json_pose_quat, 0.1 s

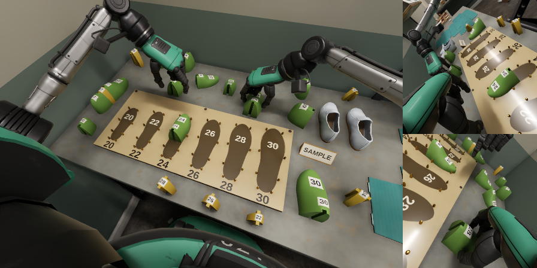R 552 20 17, 0 0 -100, 7 100 0, 30, tips 15 15 125, 15 76 125, 6 44 72, -10 40 64, -21 39 58. L 461 254 97, 2 0 -100, 1 100 0, 41, tips 15 -8 124, 15 -85 125, 7 -43 73, -10 -40 64, -22 -40 57. Base. Head 20 51. Camera 124 26 466, 48 22 -85, 34 -94 -4
{"right": {"position": [0.552, 0.020, 0.017], "rotation": [0.001, -0.035, -0.999, -0.002], "gripper": 0.030, "thumb": [0.015, 0.015, 0.125], "index": [0.015, 0.076, 0.125], "middle": [0.006, 0.044, 0.072], "ring": [-0.010, 0.040, 0.064], "little": [-0.021, 0.039, 0.058]}, "left": {"position": [0.461, 0.254, 0.097], "rotation": [0.008, 0.004, 1.000, 0.000], "gripper": 0.041, "thumb": [0.015, -0.008, 0.124], "index": [0.015, -0.085, 0.125], "middle": [0.007, -0.043, 0.073], "ring": [-0.010, -0.040, 0.064], "little": [-0.022, -0.040, 0.057]}, "base": [0.000, 0.000, 0.000], "head": [0.351, 0.893]}

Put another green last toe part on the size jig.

{"right": {"position": [0.553, 0.020, 0.016], "gripper": 0.015, "thumb": [0.017, 0.044, 0.117], "index": [0.019, 0.047, 0.117], "middle": [0.006, 0.044, 0.070], "ring": [-0.010, 0.040, 0.061], "little": [-0.020, 0.040, 0.055]}, "left": {"position": [0.506, 0.277, 0.096], "rotation": [0.005, 0.004, 1.000, 0.001], "index": [0.015, -0.086, 0.125], "middle": [0.007, -0.043, 0.074], "ring": [-0.010, -0.040, 0.066], "little": [-0.022, -0.040, 0.059]}, "head": [0.351, 0.891]}
